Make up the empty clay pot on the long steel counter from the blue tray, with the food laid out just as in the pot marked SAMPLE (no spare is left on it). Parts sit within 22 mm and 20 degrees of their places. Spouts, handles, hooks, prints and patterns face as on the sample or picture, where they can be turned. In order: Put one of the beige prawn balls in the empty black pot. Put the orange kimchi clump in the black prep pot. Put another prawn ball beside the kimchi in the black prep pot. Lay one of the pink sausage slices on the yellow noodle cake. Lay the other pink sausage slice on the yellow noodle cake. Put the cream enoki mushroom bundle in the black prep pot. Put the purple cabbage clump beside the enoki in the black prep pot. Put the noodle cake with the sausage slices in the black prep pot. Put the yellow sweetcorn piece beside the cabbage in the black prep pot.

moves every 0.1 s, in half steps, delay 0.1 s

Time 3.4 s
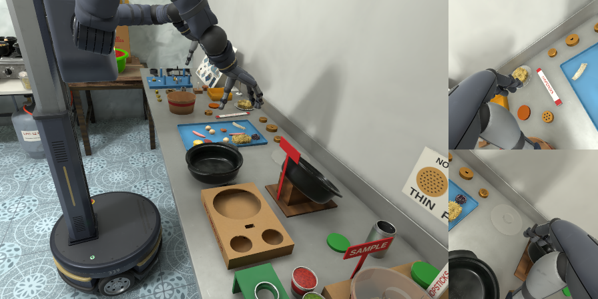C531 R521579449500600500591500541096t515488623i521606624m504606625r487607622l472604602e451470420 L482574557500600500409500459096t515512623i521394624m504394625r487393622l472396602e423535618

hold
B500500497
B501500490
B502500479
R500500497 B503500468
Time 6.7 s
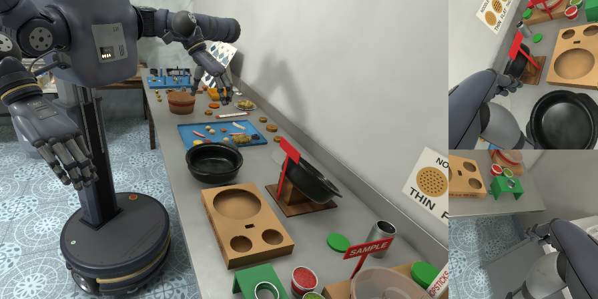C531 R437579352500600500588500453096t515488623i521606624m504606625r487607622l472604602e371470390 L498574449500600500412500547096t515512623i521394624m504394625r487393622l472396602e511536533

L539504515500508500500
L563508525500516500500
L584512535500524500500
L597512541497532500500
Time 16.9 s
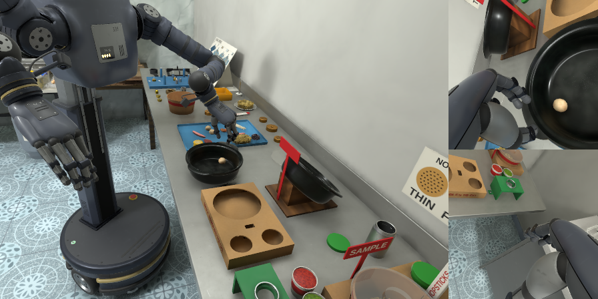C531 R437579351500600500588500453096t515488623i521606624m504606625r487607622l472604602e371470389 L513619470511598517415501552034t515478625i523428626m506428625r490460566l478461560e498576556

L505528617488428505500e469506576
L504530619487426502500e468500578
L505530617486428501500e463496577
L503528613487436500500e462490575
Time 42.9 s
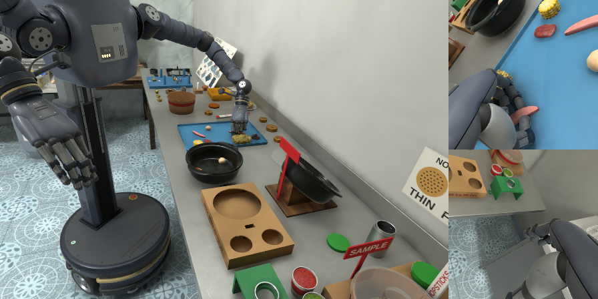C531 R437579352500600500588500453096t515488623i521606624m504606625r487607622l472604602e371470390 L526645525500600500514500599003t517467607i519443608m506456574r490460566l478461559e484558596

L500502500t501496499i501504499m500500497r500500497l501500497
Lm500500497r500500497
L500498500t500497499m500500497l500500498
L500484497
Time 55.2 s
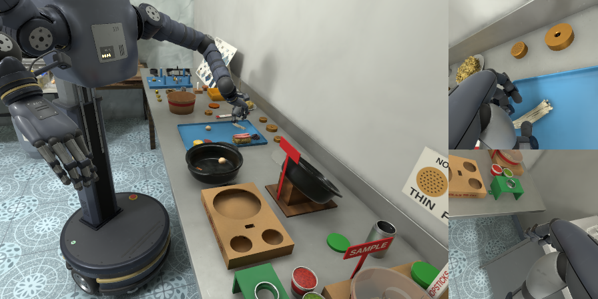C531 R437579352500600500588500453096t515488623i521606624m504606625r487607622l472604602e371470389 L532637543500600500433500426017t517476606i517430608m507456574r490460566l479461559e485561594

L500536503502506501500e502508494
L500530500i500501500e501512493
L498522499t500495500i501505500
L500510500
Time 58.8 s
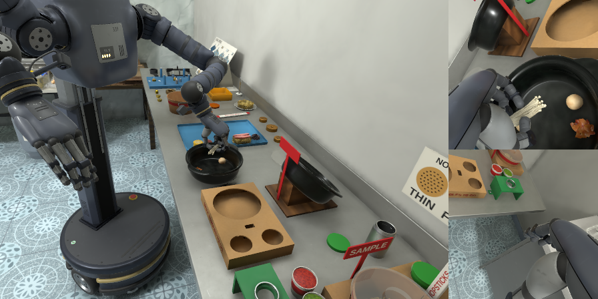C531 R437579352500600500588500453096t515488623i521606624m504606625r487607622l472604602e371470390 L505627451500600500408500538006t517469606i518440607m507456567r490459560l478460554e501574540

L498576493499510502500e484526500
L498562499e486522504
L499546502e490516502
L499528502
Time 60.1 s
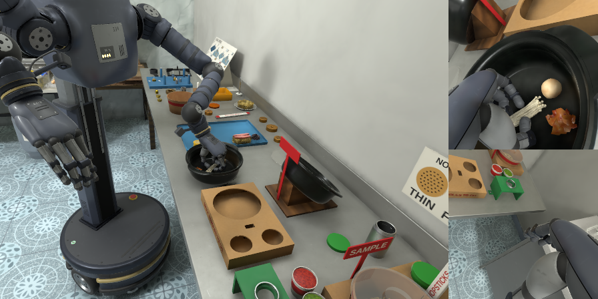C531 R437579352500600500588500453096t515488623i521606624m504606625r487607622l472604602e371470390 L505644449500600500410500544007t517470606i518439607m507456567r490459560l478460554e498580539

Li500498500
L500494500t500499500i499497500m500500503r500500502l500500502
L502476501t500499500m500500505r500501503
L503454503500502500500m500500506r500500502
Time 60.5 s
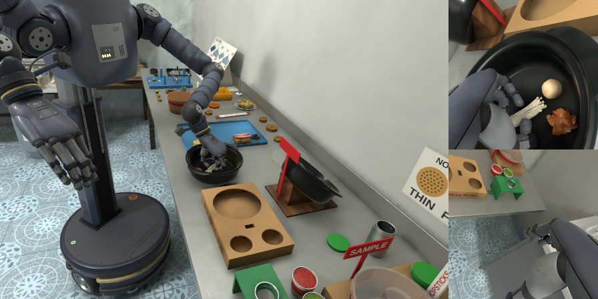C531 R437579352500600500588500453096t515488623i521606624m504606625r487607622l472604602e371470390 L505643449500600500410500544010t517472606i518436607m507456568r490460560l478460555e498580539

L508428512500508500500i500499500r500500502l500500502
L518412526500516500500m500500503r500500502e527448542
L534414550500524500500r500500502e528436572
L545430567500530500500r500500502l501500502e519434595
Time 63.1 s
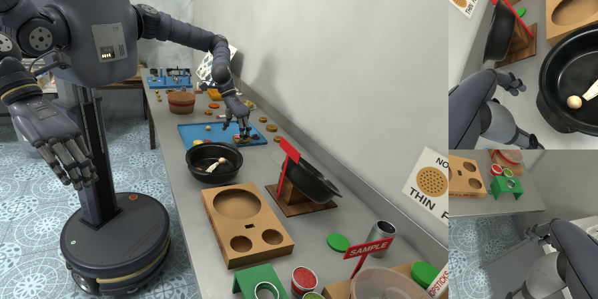C531 R437579352500600500588500453096t515488623i521606624m504606625r487607622l472604602e371470389 L523617476500600500429500570080t515501624i524406625m506405625r490460566l478461559e500557574

L553524580500530500500t500499499i500512500m500512500e476468559
L555526584500536500500t500498498i500505500m500506500e478466550
L556522579500536500500t500490500i500504500m500505500
L554520575500536500500t500489500m500504500
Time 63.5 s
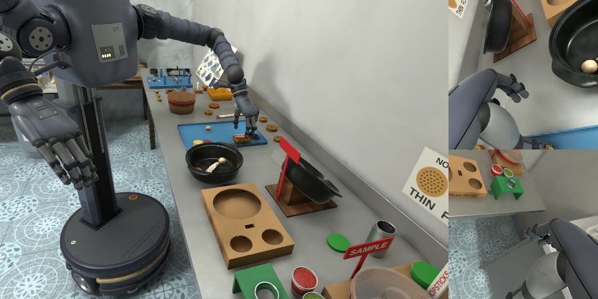C531 R437579352500600500588500453096t515488623i521606624m504606625r487607622l472604602e371470389 L533622492500600500444499583062t515496624i524419625m506418625r490460566l478461559e495551585

L551520573500534500500t500495500i500505499m500504499
L548522570498530499500i500501500m500501500
L542522562498524499500t500497500i500502500m500502500
L534522553500518500500t501487499i499505500m500506499r500499498l501500498
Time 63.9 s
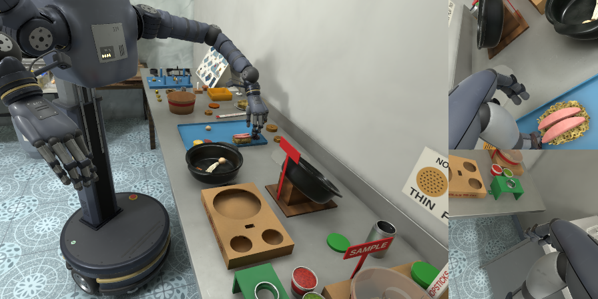C531 R437579352500600500588500453096t515488623i521606624m504606625r487607622l472604602e371470389 L544626508500600500465500594050t515487624i524423625m506422625r490460566l478461559e493550590

L523524535500512500500t500499500i500501500m500501500r500499500l501500500
L513526519500508500500t500501500i500498500m500498500r500500501
L505518507
hold
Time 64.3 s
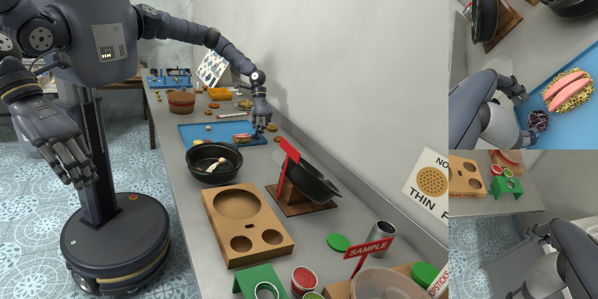C531 R437579352500600500588500453096t515488623i521606624m504606625r487607622l472604602e371470389 L550632516500600500475500597044t515483624i523424625m506424625r490460566l479461559e492553589

L500500500
hold
hold
L500506500500484500500
L499514502503466500500
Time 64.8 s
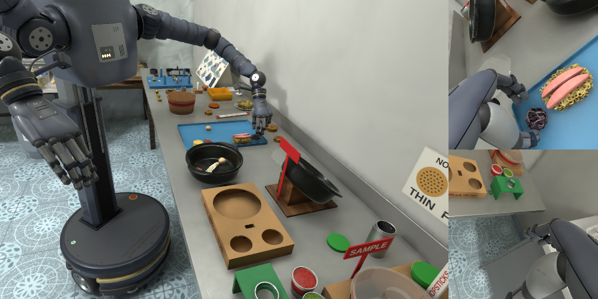C531 R437579352500600500588500453096t515488623i521606624m504606625r487607622l472604602e371470389 L550633517500600500475500597047t515484624i524422625m506422625r490460566l479461559e492553589

L497518503503454500500
L497516500500450500500
L497518497498452499500
L500520497498466499500
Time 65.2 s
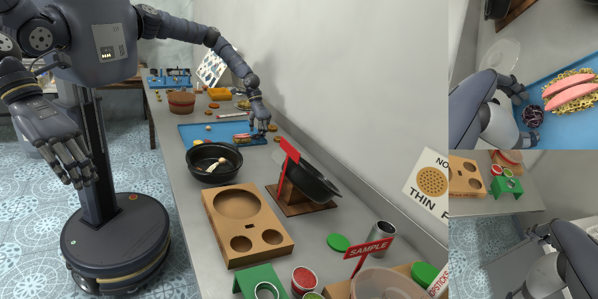C531 R437579352500600500588500453096t515488623i521606624m504606625r487607622l472604602e371470389 L550636517500600501448499585047t515484624i524422625m506422625r490460566l479461559e491552590

L500522500t500497500i500502500m500502500
L502516501500496500500t500495500i500505500m500505500
L502508501t500495500
Lt500495500i500505500m500504500
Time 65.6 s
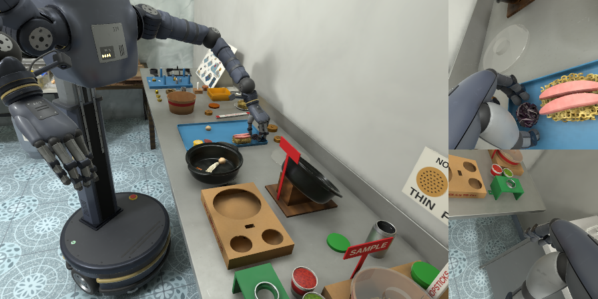C531 R437579352500600500588500453096t515488623i521606624m504606625r487607622l472604602e371470389 L550640517500600500435500576043t515482624i524424625m506424625r490460566l479461559e492553590

Li500504500m500504500
Lt500496500i500504500m500504500
Lt500495500i500504500m500504500
Lt500495500i500504500m500504500
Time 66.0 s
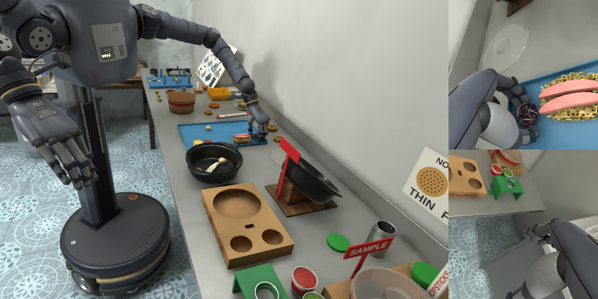C531 R437579352500600500588500453096t515488623i521606624m504606625r487607622l472604602e371470389 L550640517500600501435500576034t515479625i523430625m506429625r490460566l479461559e492553590

Lt500494500i500504500m500504500
Lt500499499i500499500m500502500
Lt500495499i500501500r500500499l500500499
L500502500r500500497l500500498
L498484499t500494499
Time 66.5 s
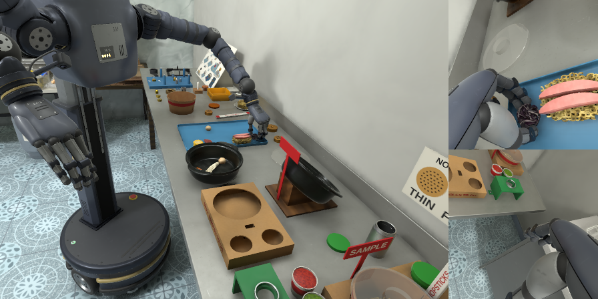C531 R437579352500600500588500453096t515488623i521606624m504606625r487607622l472604602e371470389 L550640517500600501435500576031t515478625i524432625m506432625r490460566l479461559e492553590

L497460497i500502499r500500497l500500498
L487446484498496499500
L469446468500490497500
L446456443503480497500m500503499r500499499l500499499
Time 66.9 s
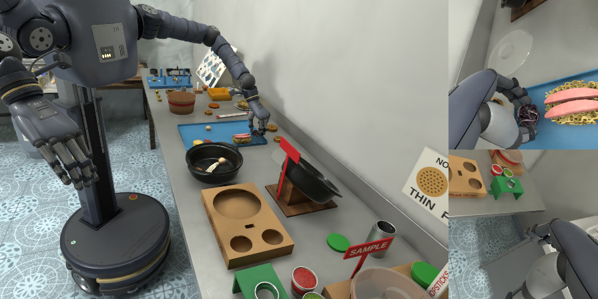C531 R437579352500600500588500453096t515488623i521606624m504606625r487607622l472604602e371470389 L549633515500600500434500576029t515476624i524432625m506431626r490460563l479461557e491550592

L429466423502468494500e506528484
L421474408502458491500
L420476405502450489500
L419476404502444489500
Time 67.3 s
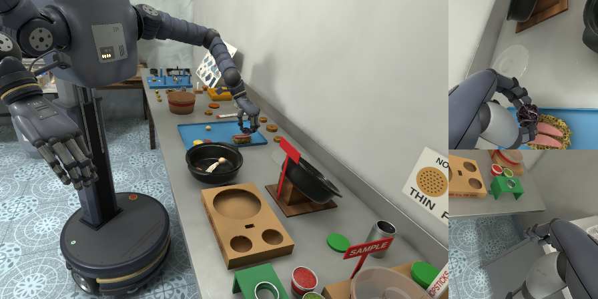C531 R437579352500600500588500453096t515488623i521606624m504606625r487607622l472604602e371470390 L535626500504600503420502560029t515476624i524432625m506432625r490459562l478460556e492555589

L416478404505442488500e541570366
L416480404508442491500e534570334
L417480403508444491500e517566317
L425490415509452492500e498554333
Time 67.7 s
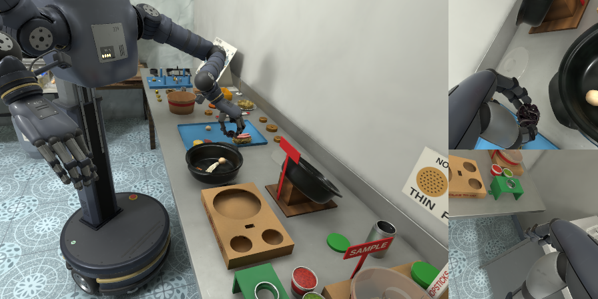C531 R437578352500600500588500453096t515488623i521606624m504606625r487607622l472604602e371470390 L518621480510599508403508523029t515476624i524432625m506432625r490459562l478460556e500570563

L435500428508464497500e506500355
L447516444507472498500t502495499e521444371
L466536460505476497500e513446395
L480558475505480497500e496478425
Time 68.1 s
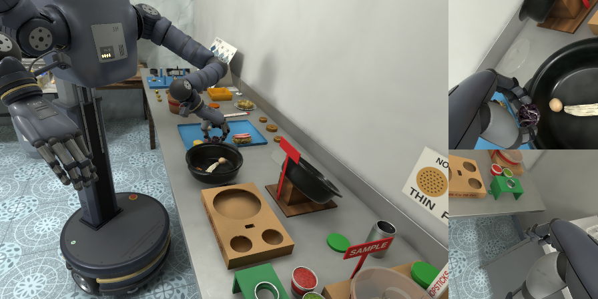C531 R437579352500600500588500453096t515488623i521606624m504606625r487607622l472604602e371470389 L504620465511598516401512495029t515476624i524432625m506432625r490459562l478460556e502571531

L488570487503486500500e487504454
L495568496500492500500e485518477
L499554502500496500500t499496500
L500536500
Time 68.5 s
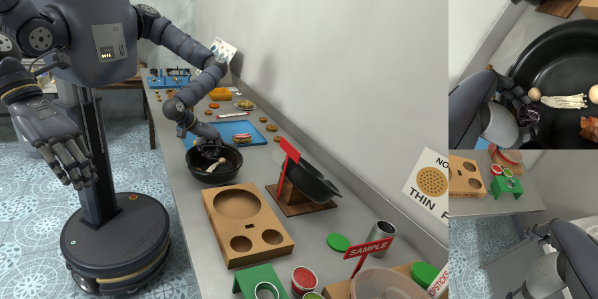C531 R437579352500600500588500453096t515488623i521606624m504606625r487607622l472604602e371470389 L501634461511597520402514484029t516476624i524432625m506432625r490459562l478460556e500570520

L500518500
Lt500497499i500501500m500502499
L499502502t501500500i500501500m500501500
Lt501502500i500499500m500499500
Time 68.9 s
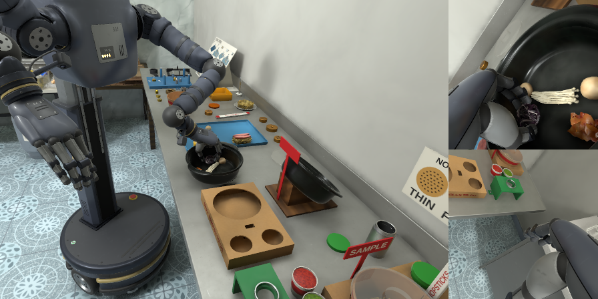C531 R437579352500600500588500453096t515488623i521606624m504606625r487607622l472604602e371470390 L501638461511597520402514484029t515476625i524432625m506432625r490459562l478460556e499572519

L500500503t501503500i500497500m500498500
Lt501505500i500496500m500496500
Lt500504500m500497500
Lt500504500i500499500
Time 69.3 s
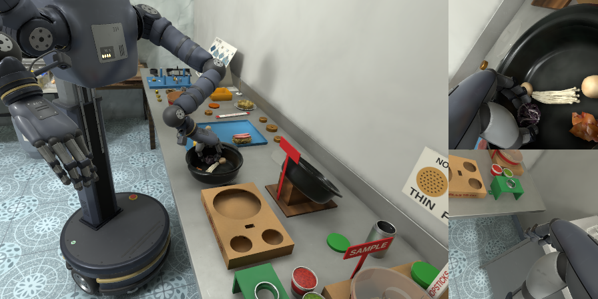C531 R437579352500600500588500453096t515488623i521606624m504606625r487607622l472604602e371470390 L501638461511597520402514484033t516478624i524429625m506429625r490459562l478460556e499572519

hold
hold
Lt500503501
hold
hold
L500502500t500503500
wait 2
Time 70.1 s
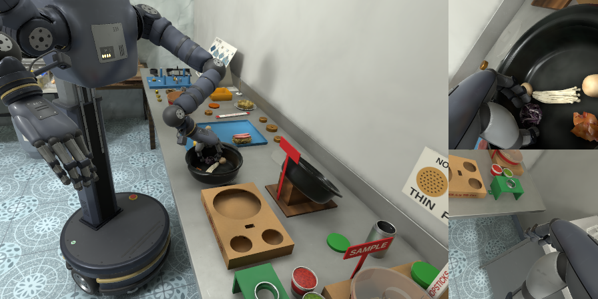C531 R437579352500600500588500453096t515488623i521606624m504606625r487607622l472604602e371470390 L501638461511597520402514484038t515481625i524428625m506427626r490459562l478460556e499572519

hold
hold
hold
hold
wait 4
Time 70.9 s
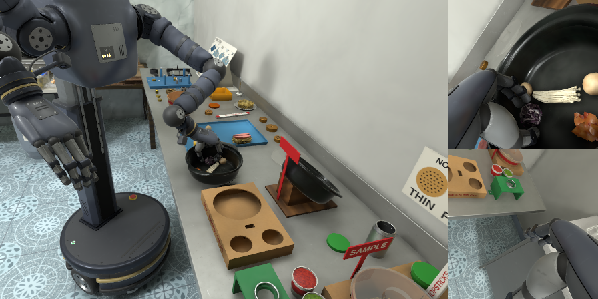C531 R437579352500600500588500453096t515488623i521606624m504606625r487607622l472604602e371470390 L501638461511597519402514484039t516481624i524428625m506427626r490459562l478460556e499572519

hold
Lt500502500
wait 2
L499488502
L499474502
L503456500t500499500m500499500r500500501l500500501e514470499
L503444500499500502500t500497500i500499500r500500502l500500502e521448494
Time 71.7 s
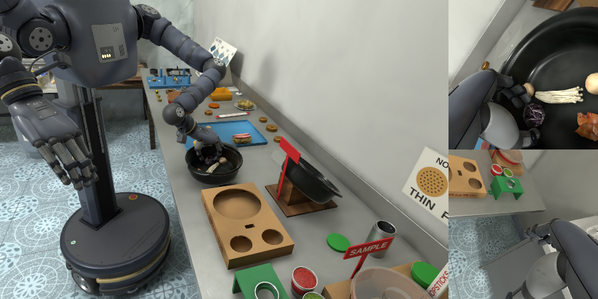C531 R437579352500600500588500453096t515488623i521606624m504606625r487607622l472604602e371470390 L501636461511597520402514484040t516483624i524428625m506427626r490459562l478460556e500571520

L503436503499498502500e525432492
L505438510499496502500t499498500r500500502e525426498
L511452518496496502500r500500502l500500501e523432510
L518466526t499504500i500495500m500496500e520442520
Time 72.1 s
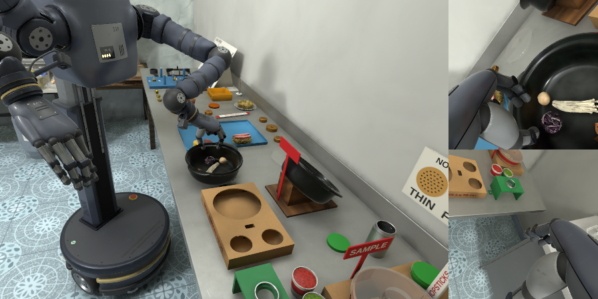C531 R437579352500600500588500453096t515488623i521606624m504606625r487607622l472604602e371470389 L502623462510598519402513482038t516480624i524427625m506426626r490459564l478460558e505558519

L527482539497496503500t500512500i500487500m500488500e518448531
L536494550496496505500t500520500i500480500m500480500r500500501l500501501e518454550
L543506558493494505500t501522500i500475500m500475499e515476568
L548512564492492503500t500518499i499484500m500481499l501501501e512490584
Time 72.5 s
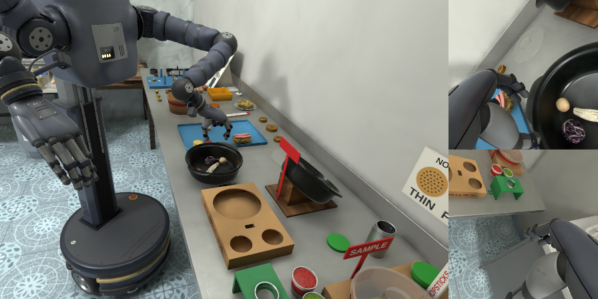C531 R437579352500600500588500453096t515488623i521606624m504606625r487607622l472604602e371470390 L507619470508598516403511479060t515491625i524415626m506415626r490459565l478460558e509547526

L549516569490492505500t500511499e505498586
L548516570490492505500i500498499e501494588
L548518570492492503500e497494587
L549518569492492503500t500501500e490506586
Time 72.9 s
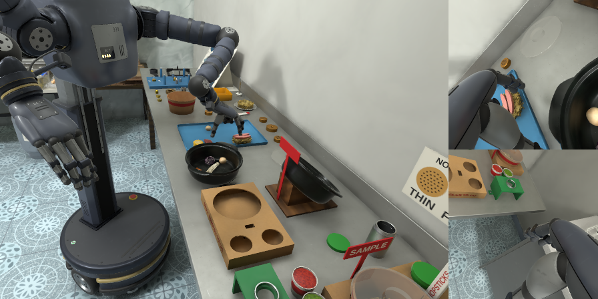C531 R437579352500600500588500453096t515488623i521606624m504606625r487607622l472604602e371470390 L517622484503600509404506473096t515509624i523399625m506397625r490460566l479461559e510545544

L548516564492492503500i500499500
L545516562493494502500
L541516556494494500500
L534516550494496500500
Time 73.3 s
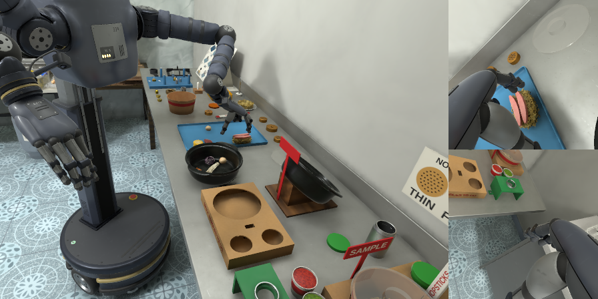C531 R437579352500600500588500453096t515488623i521606624m504606625r487607622l472604602e371470390 L527625497501600504405502468096t515510624i524396625m506396625r490460566l479461559e507546561

L529516540
L522516532497498500500
L514520520e495502512
L508520509e500500500
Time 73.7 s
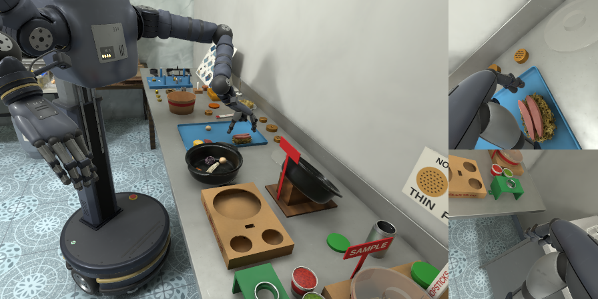C531 R437579352500600500588500453096t515488623i521606624m504606625r487607622l472604602e371470390 L533629506500600501406500466096t515510624i524397625m506396625r490460566l479461559e504546570

L503512503
L500504500
hold
hold
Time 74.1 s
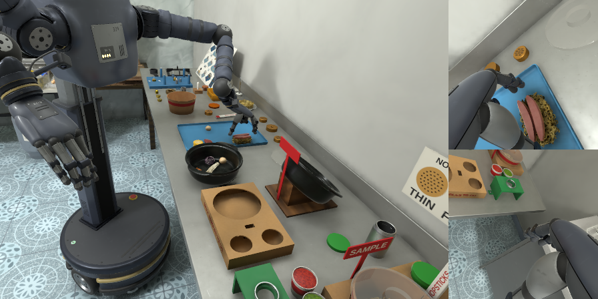C531 R437579352500600500588500453096t515488623i521606624m504606625r487607622l472604602e371470390 L534632508500600500406500465096t515510624i524397625m506396625r490460566l479461559e504546570

hold
L500518500500498500500
L500534500
L500536500
L500528500t500494500i500506500m500505500
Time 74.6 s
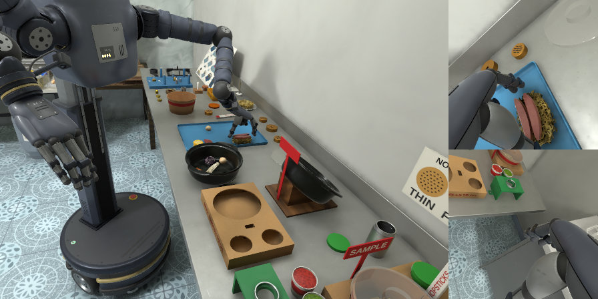C531 R437579352500600500588500453096t515488623i521606624m504606625r487607622l472604602e371470390 L534636508500600500406500465096t515510624i524397625m506396625r490460566l479461559e504548569

L500518500t500493501m500506501
Li500506500m500506500
Lt500495500i500505500m500505500
Lt500495500i500506500m500505500
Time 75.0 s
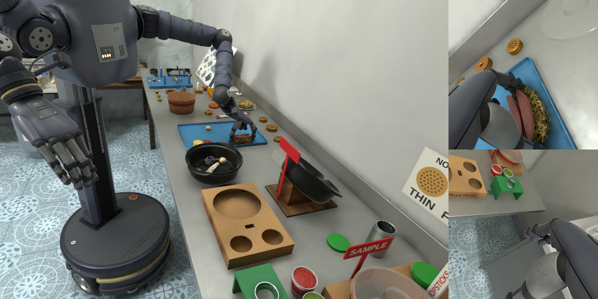C531 R437579352500600500588500453096t515488623i521606624m504606625r487607622l472604602e371470390 L534640508500600500406500465086t515504624i524403625m506402625r490460566l479461559e504550568

Lt500501500i500501500m500505500
Lm500505500
Lt500495501i500503501m500501500
Lt500489501i500505501r500500498l500500498
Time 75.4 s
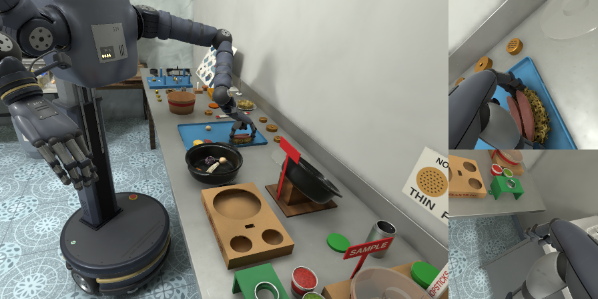C531 R437579352500600500588500453096t515488623i521606624m504606625r487607622l472604602e371470390 L534640508500600500406500465084t515505624i524405625m506407625r490460566l479461559e504550568

L500500500r500500497
Lt500492500m500502500l500500497
L500498500t501494500i499505500m500503500r500500497
L500480500r500500497l501500498
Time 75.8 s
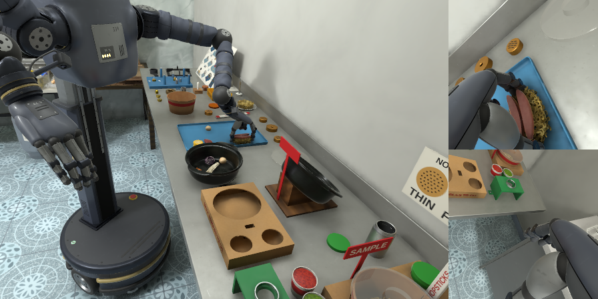C531 R437579352500600500588500453096t515488623i521606624m504606625r487607622l472604602e371470390 L534640508500600500406500465080t515500624i524405625m506405625r490460564l479461557e504550568

L498456499499502502500m500503500l501499498
L496438489500512500500e500466516
L491432477500524500500t500495501r499499498l500499498e501462511
L483442452500540500500e503470503
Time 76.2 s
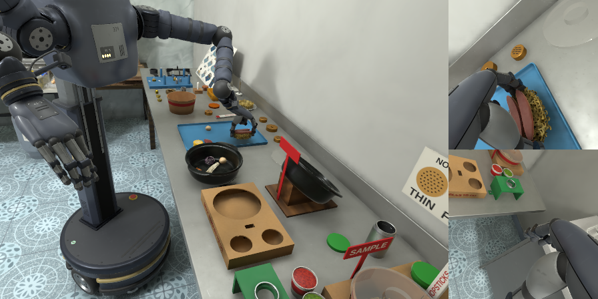C531 R437579352500600500588500453096t515488623i521606624m504606625r487607622l472604602e371470389 L534632507500600500405500468078t515500624i524407625m506407625r490460561l479460555e504547570

L476458430500556500500e506476490
L474472417500570500500t500493501i500505501m500503500r500499499
L472478413500580500500
L471482414500586500500
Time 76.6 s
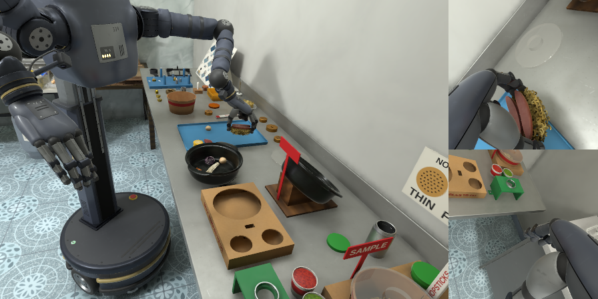C531 R437579352500600500588500453096t515488623i521606624m504606625r487607622l472604602e371470390 L529622493500600500400500506078t515500625i523407625m506407625r490459559l479459554e505541569

L472484418499590502500e506476487
L474484423499590502500e510466477
L476484424497588500500e509462465
L474486425499586502500
